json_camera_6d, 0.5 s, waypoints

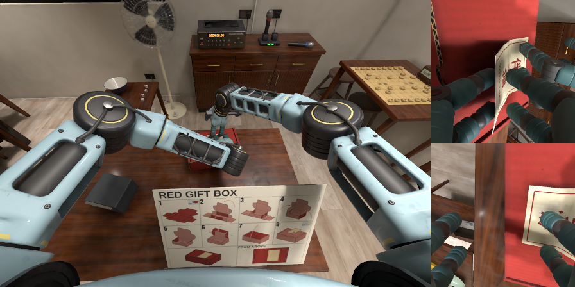R -13 -72 732, -25 38 89, 18 92 -34, 71, tips 18 -45 131, 19 42 131, -19 45 131, -19 -45 131. L 19 7 668, -14 -18 97, -13 -97 -20, 6, tips 18 10 131, 19 -12 131, -19 -12 130, -19 11 130. Base. Head 0 53. Camera 645, 0 -61 -80
{"right": {"position": [-0.013, -0.072, 0.732], "rotation": [0.952, -0.078, 0.296, 0.181, 0.923, -0.339], "gripper": 0.071, "thumb": [0.018, -0.045, 0.131], "index": [0.019, 0.042, 0.131], "middle": [-0.019, 0.045, 0.131], "ring": [-0.019, -0.045, 0.131]}, "left": {"position": [0.019, 0.007, 0.668], "rotation": [-0.982, 0.149, -0.112, -0.126, -0.973, -0.196], "gripper": 0.006, "thumb": [0.018, 0.010, 0.131], "index": [0.019, -0.012, 0.131], "middle": [-0.019, -0.012, 0.130], "ring": [-0.019, 0.011, 0.130]}, "base": [0.000, 0.000, 0.000], "head": [-0.001, 0.921]}

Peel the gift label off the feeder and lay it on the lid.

{"right": {"position": [-0.014, -0.067, 0.743], "rotation": [0.948, -0.076, 0.308, 0.178, 0.932, -0.317], "gripper": 0.082, "thumb": [0.019, -0.045, 0.131], "index": [0.019, 0.054, 0.132], "middle": [-0.019, 0.045, 0.131], "ring": [-0.019, -0.045, 0.131]}, "left": {"position": [0.019, 0.007, 0.669], "rotation": [-0.983, 0.149, -0.111, -0.126, -0.973, -0.194], "gripper": 0.036, "thumb": [0.018, 0.026, 0.131], "index": [0.019, -0.026, 0.131], "middle": [-0.019, -0.040, 0.129], "ring": [-0.019, 0.025, 0.130]}, "base": [0.000, 0.000, 0.000], "head": [-0.002, 0.921]}
